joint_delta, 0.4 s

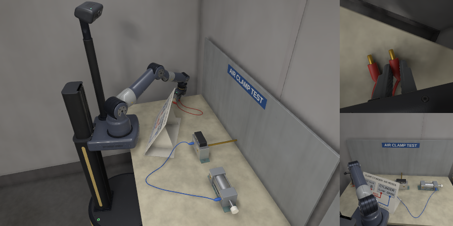R joints -44 77 37 16 68 -100, 478 489 25, -19 17 -97, 67 74 0, 14. Torso joints 592. Base. Camera 329 -1244 1119, 4 82 -58, 100 -6 -3

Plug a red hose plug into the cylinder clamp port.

R532423539488539523486 B500500500
